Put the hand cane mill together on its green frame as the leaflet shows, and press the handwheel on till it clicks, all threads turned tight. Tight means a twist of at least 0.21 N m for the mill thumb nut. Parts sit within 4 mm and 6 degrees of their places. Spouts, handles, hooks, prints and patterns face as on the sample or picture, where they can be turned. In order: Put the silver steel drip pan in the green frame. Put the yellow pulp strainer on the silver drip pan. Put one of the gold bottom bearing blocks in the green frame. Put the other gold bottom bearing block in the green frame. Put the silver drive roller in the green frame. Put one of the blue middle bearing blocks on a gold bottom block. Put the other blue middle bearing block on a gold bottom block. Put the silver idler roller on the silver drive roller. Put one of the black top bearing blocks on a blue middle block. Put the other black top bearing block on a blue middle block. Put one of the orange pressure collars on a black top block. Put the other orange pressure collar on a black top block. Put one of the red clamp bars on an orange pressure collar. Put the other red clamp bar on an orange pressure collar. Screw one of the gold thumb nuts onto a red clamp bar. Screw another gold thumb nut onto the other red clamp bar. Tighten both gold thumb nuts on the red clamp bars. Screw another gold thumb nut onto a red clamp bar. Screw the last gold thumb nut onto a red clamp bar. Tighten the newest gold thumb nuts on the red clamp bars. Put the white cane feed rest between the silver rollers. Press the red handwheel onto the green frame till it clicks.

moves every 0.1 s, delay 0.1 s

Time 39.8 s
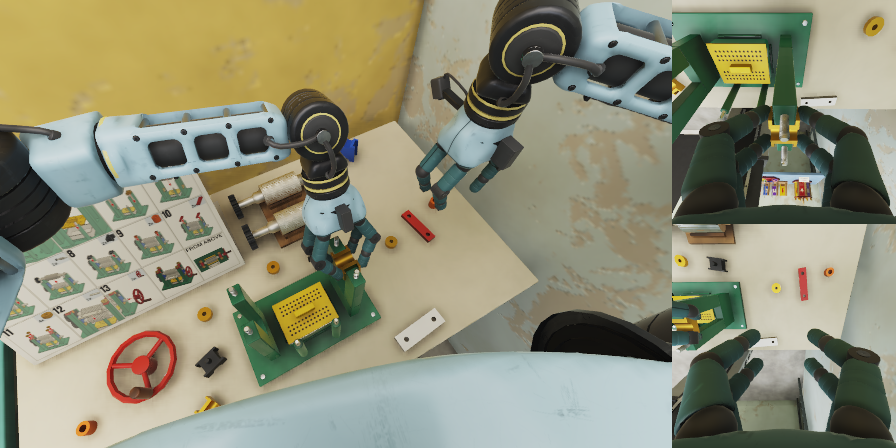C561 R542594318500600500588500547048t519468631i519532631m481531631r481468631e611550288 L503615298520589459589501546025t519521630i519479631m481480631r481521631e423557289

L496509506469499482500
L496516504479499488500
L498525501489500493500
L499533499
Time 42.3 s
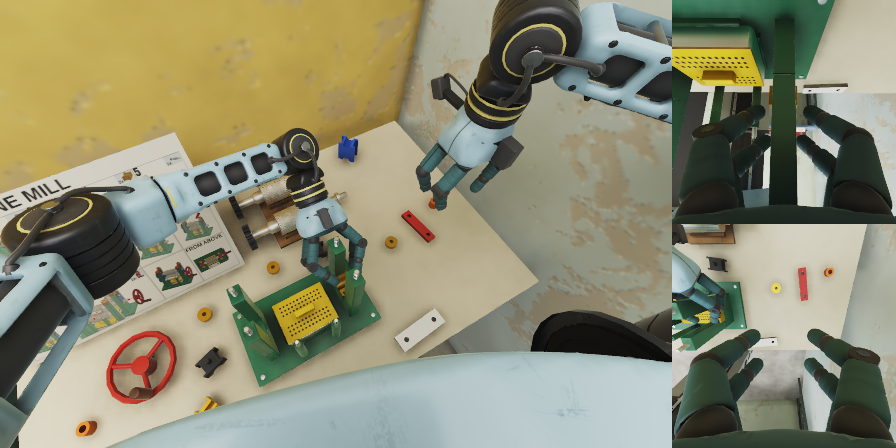C561 R542594318500600500588500547048t519468631i519532631m481531631r481468631e611550287 L502631300536563431589500546039t519528631i519473631m481477630r481523630e430577285

L500433497508500504500m500497501r500503501
L501436494518500510500
L503443492528500515500
L503455491531500517500
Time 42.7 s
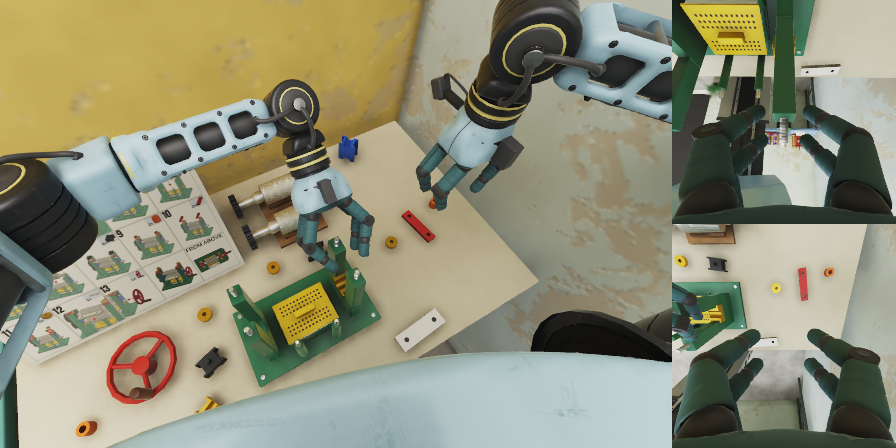C561 R542594318500600500588500547048t519468631i519532631m481531631r481468631e612550287 L502610299531574440589500546038t519527631i519473631m481474631r481526631e424566287

L502466492527500515500m500499500
L501473495518500510500
L500477497
L499486499504501502500
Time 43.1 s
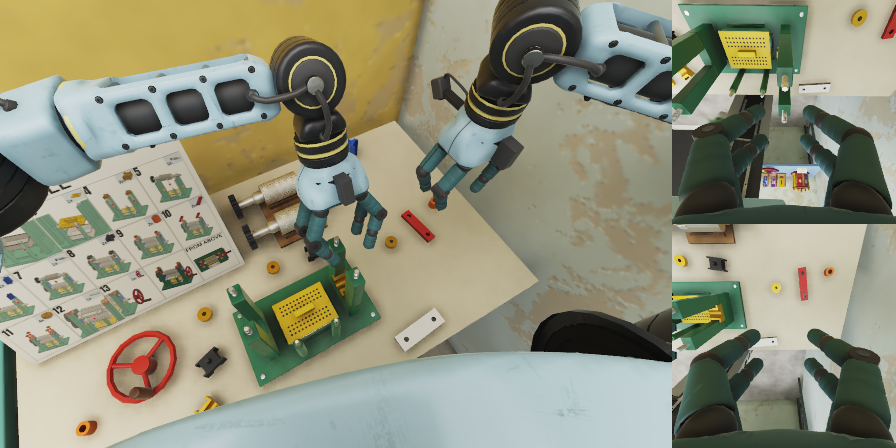C561 R542594318500600500588500547048t519468631i519532631m481531631r481468631e611550288 L503600298519591463588500547038t519527631i519473631m481473631r481527631e421551289

L499496499
hold
hold
hold
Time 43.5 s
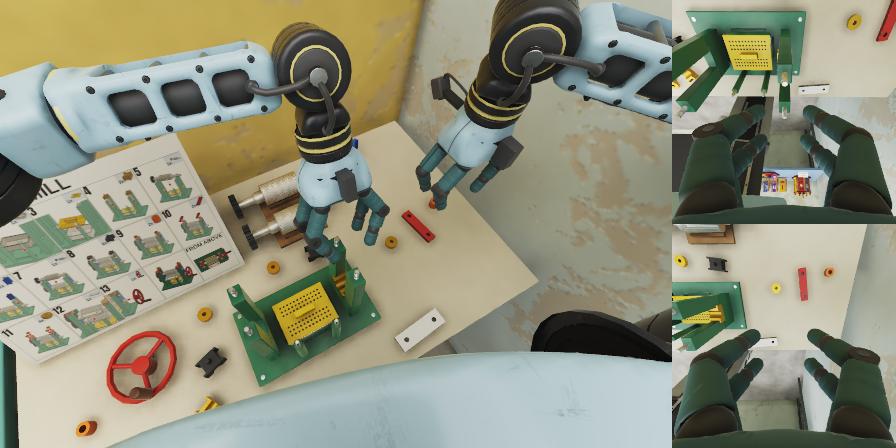C561 R542594318500600500588500547048t519468631i519532631m481531631r481468631e612550287 L503597298517593467589500546038t519527631i519473631m481473631r481527631e422548289

hold
B497500505
B490499518
R499499497 B479497536
B470495551
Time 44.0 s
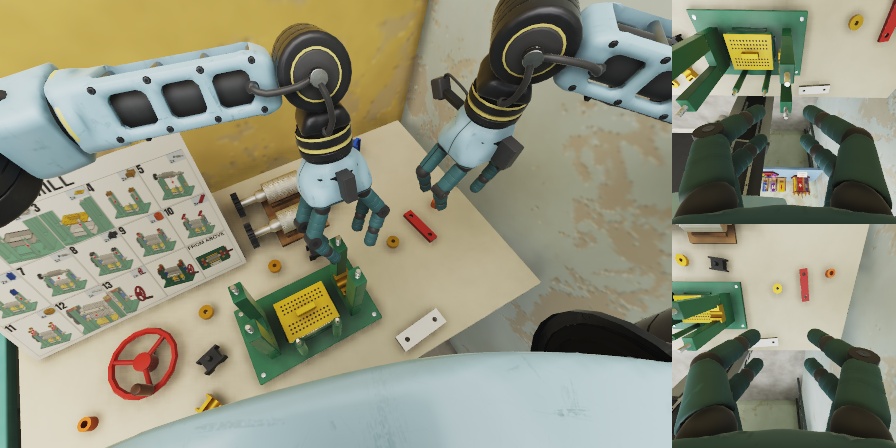C561 R542595317500600500588500547048t519468631i519532631m481531631r481468631e612550286 L503597297517593466589501546038t519527631i519473631m481473631r481527631e422548287

B465495560
L500499496 B465495560
B469495553
B477496540
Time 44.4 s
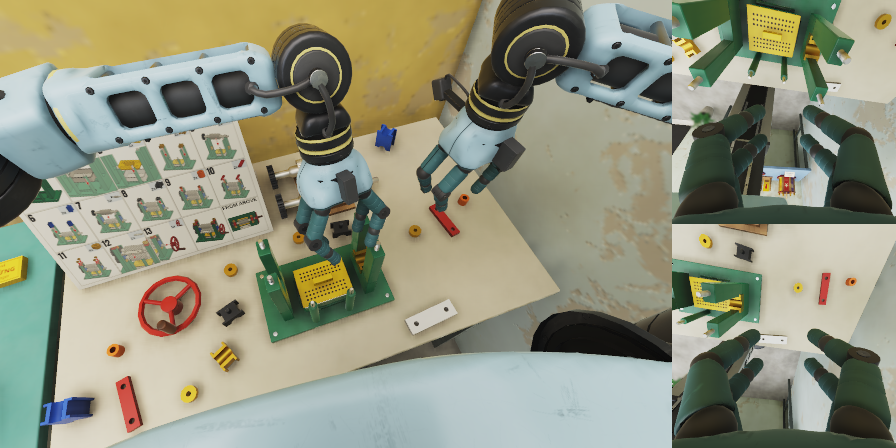C561 R543594318500600500588500547048t519468631i519532631m481531631r481468631e612550288 L503597298517593467589500546038t519527631i519473631m481473631r481527631e422548289

B488498522
hold
hold
hold
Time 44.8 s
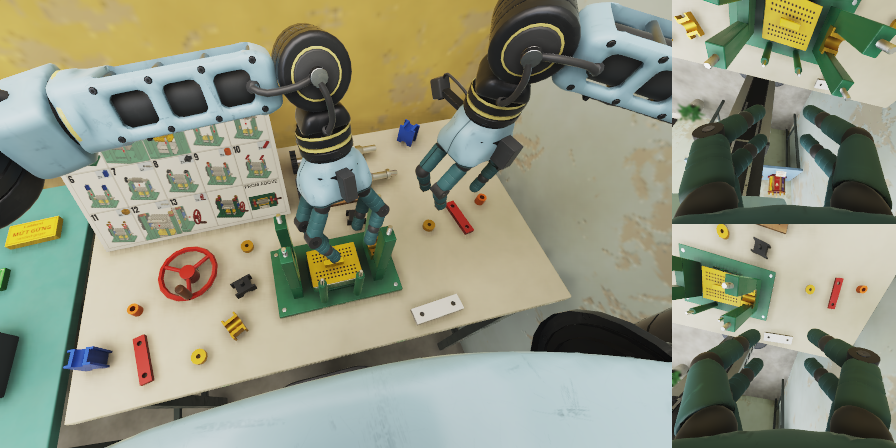C561 R542594318500600500588500547048t519468631i519532631m481531631r481468631e611550289 L503597299517593467589500546038t519527631i519473631m481473631r481527631e422548290

hold
hold
hold
hold
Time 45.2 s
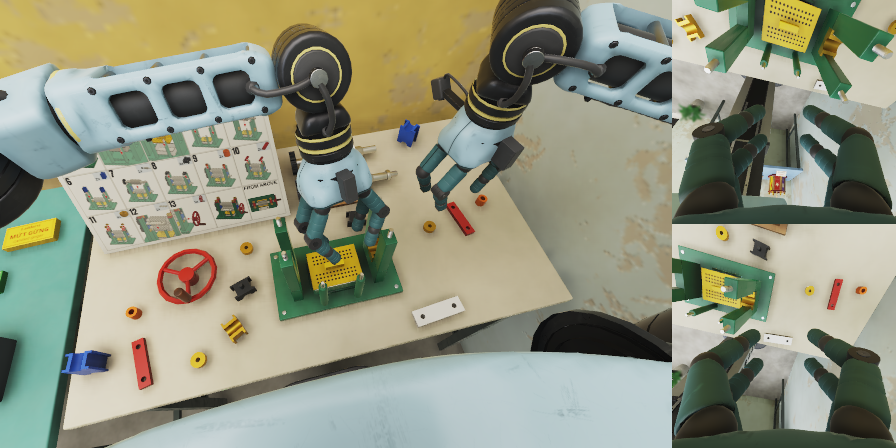C561 R542594318500600500588500547048t519468631i519532631m481531631r481468631e612550287 L503597298517593466589500546038t519527631i519473631m481473631r481527631e422548289

hold
hold
hold
hold
